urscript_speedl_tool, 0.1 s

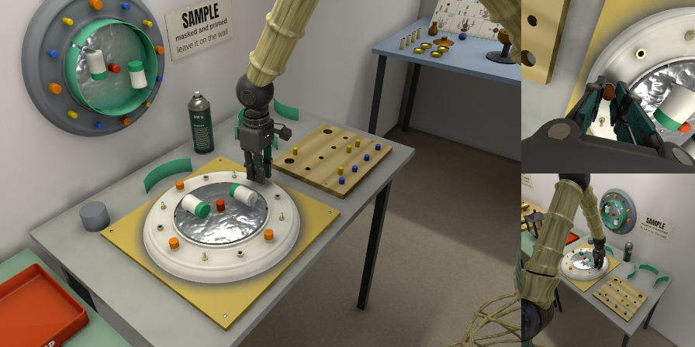R -22 634 868, 1 100 -1, -51 0 -86, 18. Base. Camera 691, -2 59 81, 100 3 0

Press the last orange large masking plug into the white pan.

speedl(in_tool([0.002, 0.006, 0.045, 0.00, 0.00, 0.00]), a=5)
rq_move(254)
set_base([0.000, 0.000, 0.00])
